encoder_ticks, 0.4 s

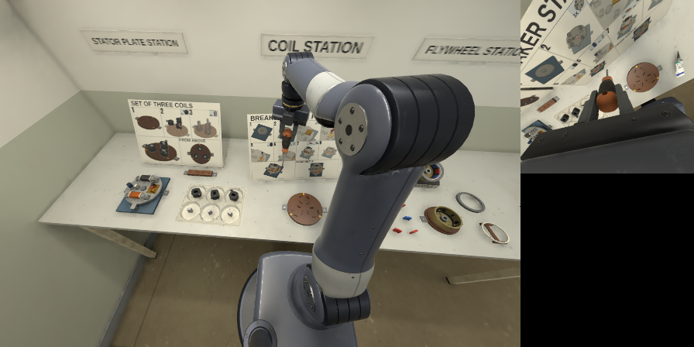R joints -14 26 71 0 84 30, 507 110 1116, -1 0 -100, -28 -96 0, 31. Torso joints 513. Base. Head 6 53. Camera 15 159 1531, 60 6 -80, 10 -100 0
1891,2342,2854,2050,3001,2388,31,513,0,0,2048,2112,2647

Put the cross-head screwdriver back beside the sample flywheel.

1891,2342,2854,2050,3001,2388,0,513,3,-20,2048,2111,2646
